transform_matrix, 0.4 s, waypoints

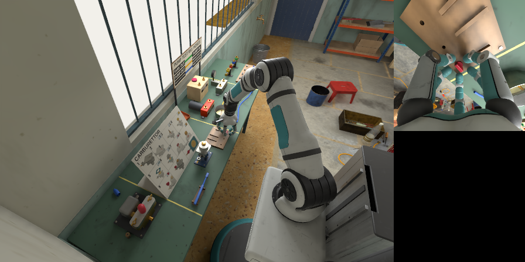R 420 -449 34, 0 0 -100, -3 -100 0, 36, tips 0 -26 147, 24 -8 146, 15 21 146, -15 21 147, -25 -8 147. Base. Camera 234 391 935, 29 -62 -73, -91 -41 -1
matrix: 1.000 -0.025 0.003 0.420 -0.025 -1.000 0.004 -0.449 0.002 -0.004 -1.000 0.034; gripper: 0.036; thumb: 0.000 -0.026 0.147; index: 0.024 -0.008 0.146; middle: 0.015 0.021 0.146; ring: -0.015 0.021 0.147; little: -0.025 -0.008 0.147
base: 0.000 0.000 0.000

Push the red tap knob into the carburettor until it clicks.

matrix: 1.000 -0.025 0.004 0.419 -0.025 -1.000 0.002 -0.449 0.004 -0.002 -1.000 0.034; gripper: 0.026; thumb: 0.000 -0.021 0.147; index: 0.020 -0.007 0.146; middle: 0.012 0.017 0.146; ring: -0.012 0.016 0.147; little: -0.020 -0.007 0.147
